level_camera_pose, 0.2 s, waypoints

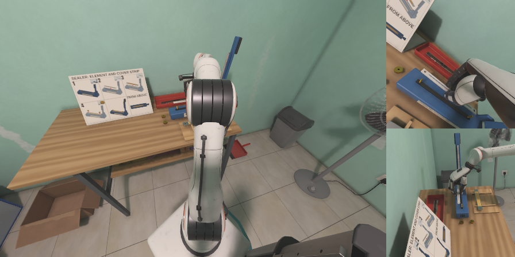R -19 456 775, 1 100 0, -38 0 93, 10, tips 21 54 177, 30 87 179, 6 84 178, -13 49 91, -27 50 83. Base. Camera 566, 0 69 73, 100 0 0
R495614444501600500462500593010t500500500i500500500m500500500r500500500l500500500 B500500500

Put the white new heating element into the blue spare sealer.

R496615443501600500462500593000t501520493i499492498m501491496r500500499l501501500
